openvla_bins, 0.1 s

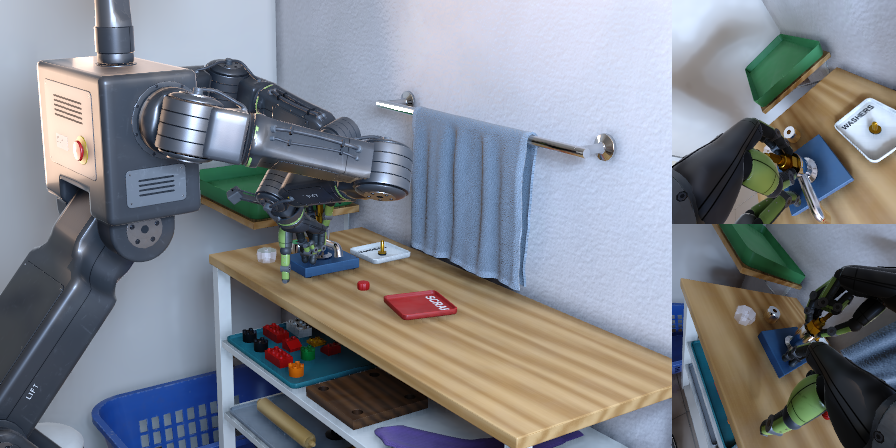R -76 86 2043, 2 94 34, 40 -32 86, 92, tips 15 -7 124, 24 101 125, 6 100 125, -10 40 66, -21 39 60. L -31 -9 2118, -1 96 28, 47 25 -84, 19, tips 15 -29 124, 24 -62 125, 6 -64 125, -10 -43 56, -22 -42 51. Base. Camera 681, 0 -96 -28

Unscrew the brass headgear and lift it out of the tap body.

128 128 128 128 128 128 240 128 128 128 128 128 128 128 128 128 128 128 128 128 128 128 128 128 128 128 128 128 10 128 128 128 128 128 128 128 128 128 128 128 128 128 128 128 128 128 128
